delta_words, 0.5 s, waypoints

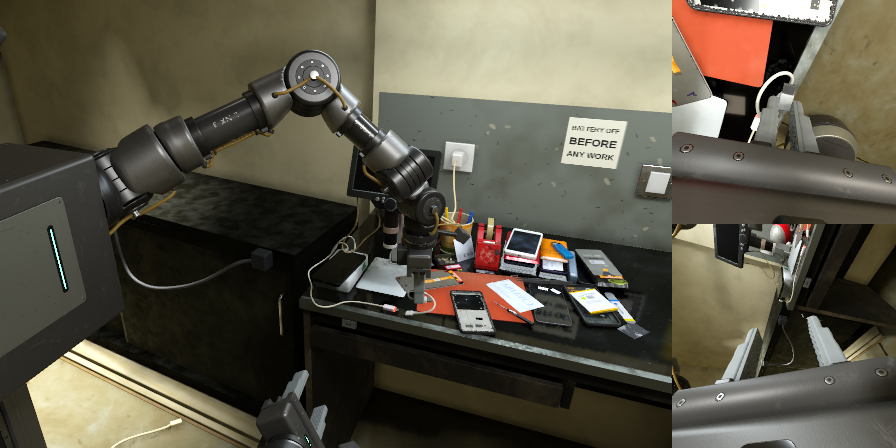R -39 554 586, 17 13 98, 44 88 -20, 54. L 175 585 913, 5 100 -1, -18 0 -98, 14. Camera 1400, 0 42 91, 100 0 0

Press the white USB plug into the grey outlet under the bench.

R right 15 down 50 away 40 tipaway 8 cw 2 tipleft 17 close 8 L left 50 up 10 near 30 tipnear 2 ccw 18 tipright 8 close 14
